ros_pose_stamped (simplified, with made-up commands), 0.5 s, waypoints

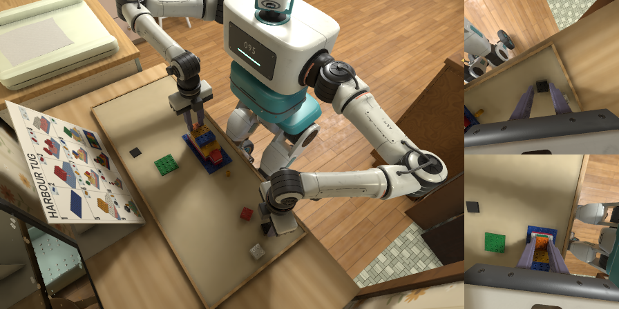R 346 -34 79, -1 0 -100, -100 8 1, 31. L 384 380 54, 0 0 -100, 39 92 -1, 42. Base. Camera 638 489 816, -36 -40 -84, -77 64 2
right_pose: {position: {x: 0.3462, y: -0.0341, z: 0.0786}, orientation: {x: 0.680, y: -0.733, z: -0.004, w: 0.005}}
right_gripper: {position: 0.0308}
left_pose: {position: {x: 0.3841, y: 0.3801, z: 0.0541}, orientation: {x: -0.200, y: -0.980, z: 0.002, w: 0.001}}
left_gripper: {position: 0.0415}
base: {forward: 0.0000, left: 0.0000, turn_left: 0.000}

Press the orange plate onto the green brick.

right_pose: {position: {x: 0.3469, y: -0.0350, z: 0.0655}, orientation: {x: 0.680, y: -0.733, z: -0.005, w: 0.005}}
right_gripper: {position: 0.0005}
left_pose: {position: {x: 0.3844, y: 0.3800, z: 0.0539}, orientation: {x: -0.200, y: -0.980, z: 0.002, w: 0.001}}
base: {forward: -0.0001, left: 0.0000, turn_left: 0.000}
